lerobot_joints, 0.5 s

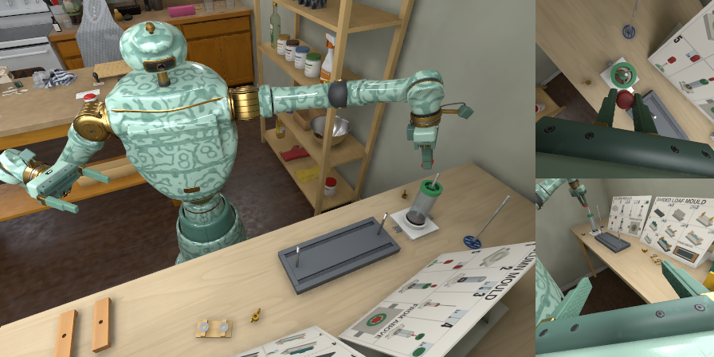R joints 7 43 32 143 -97 88 -55, 350 -213 260, 39 88 -27, 92 -38 11, 110. L joints 117 83 -83 69 -149 120 -9, 429 700 259, 23 25 -94, 77 -63 2, 25. Torso joints 296. Base. Camera 944 163 770, -72 12 -68, 19 98 -3
{"right_j1.pos": 7.2, "right_j2.pos": 42.8, "right_j3.pos": 31.7, "right_j4.pos": 143.1, "right_j5.pos": -96.8, "right_j6.pos": 88.4, "right_j7.pos": -54.7, "right_grip.pos": 100, "left_j1.pos": 117.3, "left_j2.pos": 83.4, "left_j3.pos": -82.8, "left_j4.pos": 69.3, "left_j5.pos": -149.2, "left_j6.pos": 120.3, "left_j7.pos": -8.8, "left_grip.pos": 23, "t1.pos": 295.9, "forward.pos": 0.0, "left.pos": 0.0, "turn_left.pos": 0.0}

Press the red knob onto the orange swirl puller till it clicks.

{"right_j1.pos": 7.3, "right_j2.pos": 42.8, "right_j3.pos": 31.7, "right_j4.pos": 143.1, "right_j5.pos": -96.7, "right_j6.pos": 88.5, "right_j7.pos": -54.5, "right_grip.pos": 100, "left_j1.pos": 117.5, "left_j2.pos": 82.4, "left_j3.pos": -82.7, "left_j4.pos": 66.4, "left_j5.pos": -149.9, "left_j6.pos": 119.7, "left_j7.pos": -9.9, "left_grip.pos": 14, "t1.pos": 295.8, "forward.pos": 0.0, "left.pos": -0.1, "turn_left.pos": 0.0}
